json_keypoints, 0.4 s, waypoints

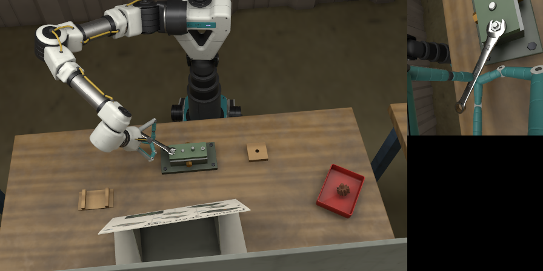R 479 -153 43, -45 39 -80, 63 -50 -60, 6, tips 0 -10 166, 5 7 163, -4 8 162. Base. Camera 1315 82 1423, -53 -4 -85, -5 100 -2
{"arm": {"points": [533.2, -199.7, 139.7, 471.0, -146.5, 51.0, 487.0, -159.3, 35.8], "thumb": [0.0, -9.9, 165.9], "index": [4.7, 6.9, 162.8], "middle": [-3.9, 8.4, 162.4]}, "base": [0.0, 0.0, 0.000]}

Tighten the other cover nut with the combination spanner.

{"arm": {"points": [492.9, -188.1, 139.5, 451.8, -120.0, 49.1, 460.6, -133.5, 37.1], "thumb": [0.0, 4.4, 156.2], "index": [-7.6, -4.3, 155.5], "middle": [7.1, -3.8, 155.1]}, "base": [-0.1, 0.1, 0.000]}
